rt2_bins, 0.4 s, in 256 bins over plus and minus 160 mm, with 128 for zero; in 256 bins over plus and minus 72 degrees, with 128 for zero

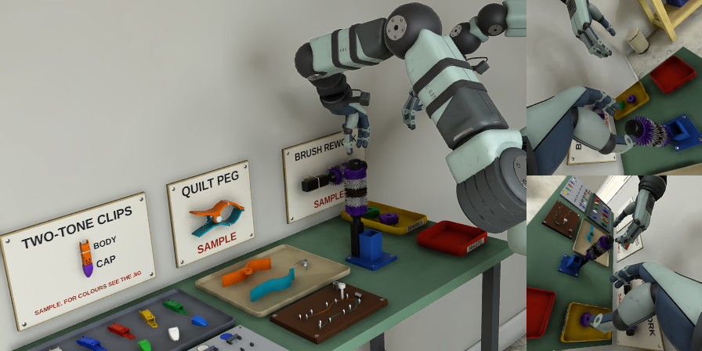R 487 -194 276, 0 0 -100, 51 86 0, 58, tips 13 4 105, 20 75 106, 5 75 105, -9 34 56. L 528 1 260, 0 0 -100, -26 97 0, 44, tips 13 -11 104, 20 -68 105, 5 -68 105, -8 -34 56. Base. Camera -406 1071 641, 72 -62 -29, -67 -74 -8

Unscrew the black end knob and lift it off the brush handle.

0 128 128 128 128 128 128 72 128 128 128 128 128 128 128 128 128 128 128 128 129 128 108 128 128 128 197 128 117 128 128 139 128 128 140 128 128 128 128 128 128 128
